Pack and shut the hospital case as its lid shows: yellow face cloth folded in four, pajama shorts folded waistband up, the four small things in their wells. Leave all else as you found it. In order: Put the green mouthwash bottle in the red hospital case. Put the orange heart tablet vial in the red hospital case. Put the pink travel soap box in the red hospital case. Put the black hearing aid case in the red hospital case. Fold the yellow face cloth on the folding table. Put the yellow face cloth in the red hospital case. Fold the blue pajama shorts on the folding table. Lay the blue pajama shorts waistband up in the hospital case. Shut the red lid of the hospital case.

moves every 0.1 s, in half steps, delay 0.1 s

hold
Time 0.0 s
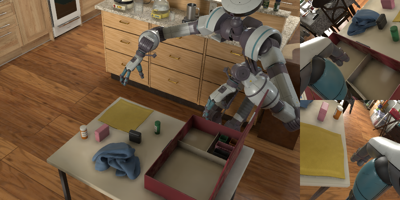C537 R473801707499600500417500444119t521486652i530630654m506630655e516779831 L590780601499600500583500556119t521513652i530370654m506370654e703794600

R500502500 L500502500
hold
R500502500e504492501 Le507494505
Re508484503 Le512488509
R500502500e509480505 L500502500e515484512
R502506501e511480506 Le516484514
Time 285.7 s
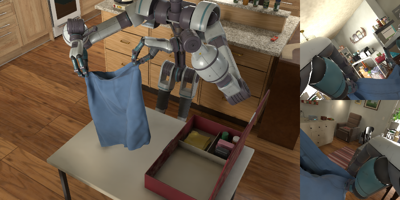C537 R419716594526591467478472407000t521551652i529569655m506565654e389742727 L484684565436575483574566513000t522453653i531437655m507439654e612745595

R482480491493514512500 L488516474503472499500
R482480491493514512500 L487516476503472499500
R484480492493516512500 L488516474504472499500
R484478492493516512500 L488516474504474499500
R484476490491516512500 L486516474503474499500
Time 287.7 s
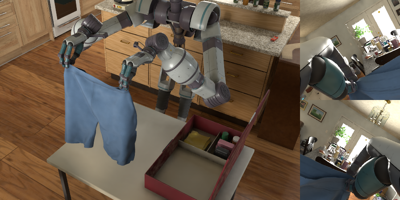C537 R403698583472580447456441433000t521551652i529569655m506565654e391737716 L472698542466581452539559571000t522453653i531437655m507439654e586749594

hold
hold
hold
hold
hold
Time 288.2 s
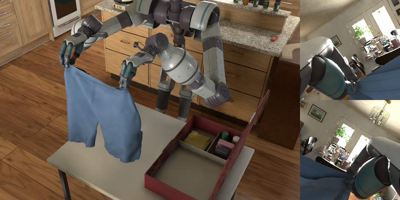C537 R403699583472580447456441433000t521551652i529569655m506565654e391738716 L472698542466581452539559571000t522453653i531437655m507439654e586749594

hold
hold
hold
hold
hold
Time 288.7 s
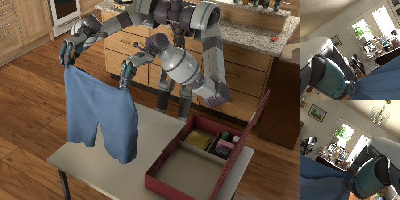C537 R403699583472580447456441433000t521551652i529569655m506565654e391738716 L472698542466581452539559571000t522453653i531437655m507439654e586749594

hold
hold
hold
hold
hold
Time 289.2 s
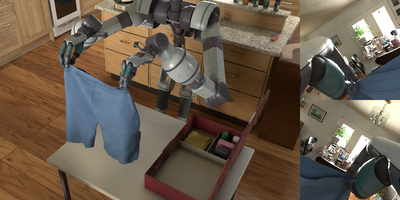C537 R403699583472580447456441433000t521551652i529569655m506565654e391738716 L472698542466581452539559571000t522453653i531437655m507439654e586749594

hold
hold
hold
hold
hold
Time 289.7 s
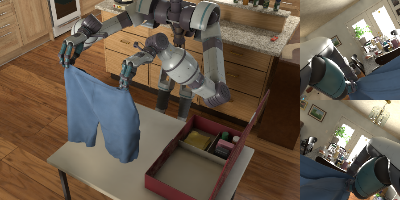C537 R403699583472580447456441433000t521551652i529569655m506565654e391738716 L472698542466581452539559571000t522453653i531437655m507439654e586749594

hold
hold
hold
hold
hold
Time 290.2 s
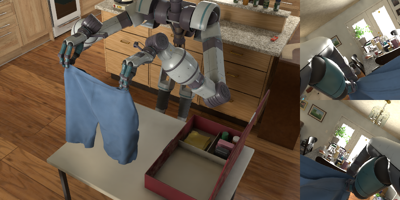C537 R403699583472580447456441433000t521551652i529569655m506565654e391738716 L472698542466581452539559571000t522453653i531437655m507439654e586749594

hold
hold
hold
hold
hold
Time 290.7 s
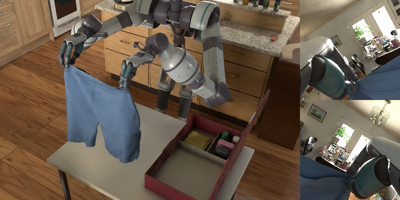C537 R403699583472580447456441433000t521551652i529569655m506565654e391738716 L472698542466581452539559571000t522453653i531437655m507439654e586749594

hold
hold
hold
hold
hold
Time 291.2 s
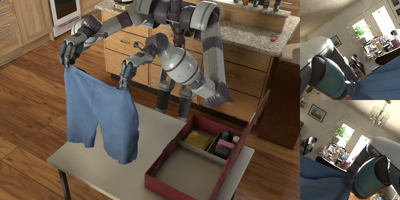C537 R403699583472580447456441433000t521551652i529569655m506565654e391738716 L472698542466581452539559571000t522453653i531437655m507439654e586749594

hold
hold
hold
hold
hold
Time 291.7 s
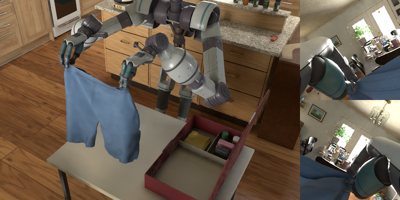C537 R403699583472580447456441433000t521551652i529569655m506565654e391738716 L472698542466581452539559571000t522453653i531437655m507439654e586749594

hold
hold
hold
hold
hold
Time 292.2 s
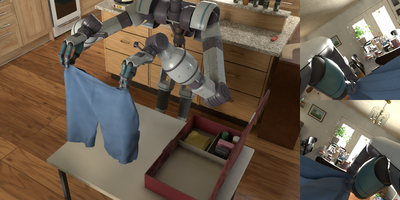C537 R403699583472580447456441433000t521551652i529569655m506565654e391738716 L472698542466581452539559571000t522453653i531437655m507439654e586749594

hold
hold
hold
hold
hold
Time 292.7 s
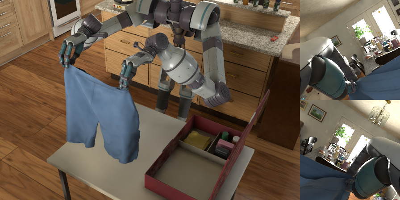C537 R403699583472580447456441433000t521551652i529569655m506565654e391738716 L472698542466581452539559571000t522453653i531437655m507439654e586749594

hold
hold
hold
hold
hold
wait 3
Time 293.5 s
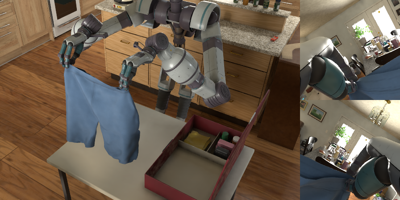C537 R403699583472580447456441433000t521551652i529569655m506565654e391738716 L472698542466581452539559571000t522453653i531437655m507439654e586749594

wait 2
B494498500
B481493500
B466487500
B455483500
L505484523497500501500 B451482500
